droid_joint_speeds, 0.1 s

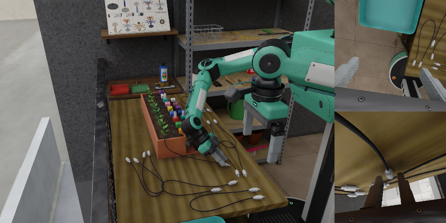R joints 72 23 -101 81 123 -72 80, 488 -10 845, -59 39 -71, -56 -83 0, 26. L joints 120 58 -106 96 -74 98 -144, 580 382 1200, 0 0 -100, 0 -100 0, 110. Torso joints 684. Base. Camera 902 882 1569, -17 -88 -45, -98 20 -2

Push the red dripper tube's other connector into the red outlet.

[-0.04, -0.02, 0.00, -0.06, -0.02, 0.00, -0.04, 0.77, 0.00, 0.00, 0.00, 0.00, 0.00, 0.00, 0.00, 0.00, 0.000, 0.000, 0.000, 0.00]
